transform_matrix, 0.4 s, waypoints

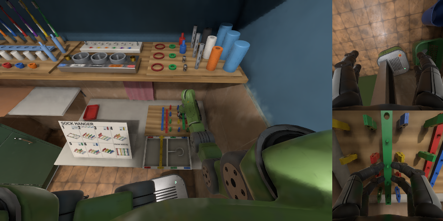R 559 -253 879, 1 0 -100, 23 97 0, 11, tips 19 -13 145, 18 14 145, -18 14 145, -18 -14 145. L 84 439 872, 0 0 -100, 91 -42 0, 126, tips 18 74 147, 18 -74 147, -18 -74 147, -18 74 147. Base. Head -12 54. Camera 104 -15 1652, 57 -12 -81, -20 -98 0
right matrix: -0.973 0.232 0.013 0.559 0.232 0.973 -0.004 -0.253 -0.014 -0.001 -1.000 0.879; gripper: 0.011; thumb: 0.019 -0.013 0.145; index: 0.018 0.014 0.145; middle: -0.018 0.014 0.145; ring: -0.018 -0.014 0.145
left matrix: 0.422 0.907 0.003 0.084 0.907 -0.422 0.000 0.439 0.001 0.002 -1.000 0.872; gripper: 0.126; thumb: 0.018 0.074 0.147; index: 0.018 -0.074 0.147; middle: -0.018 -0.074 0.147; ring: -0.018 0.074 0.147
base: 0.000 0.000 0.000
head: -0.202 0.949

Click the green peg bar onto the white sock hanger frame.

right matrix: -0.974 0.226 0.006 0.436 0.226 0.974 -0.004 -0.181 -0.006 -0.002 -1.000 0.896; gripper: 0.000; thumb: 0.019 0.011 0.132; index: 0.018 -0.020 0.125; middle: -0.018 -0.022 0.124; ring: -0.018 0.021 0.124
left matrix: 0.422 0.907 0.003 0.084 0.907 -0.422 0.001 0.440 0.002 0.003 -1.000 0.872
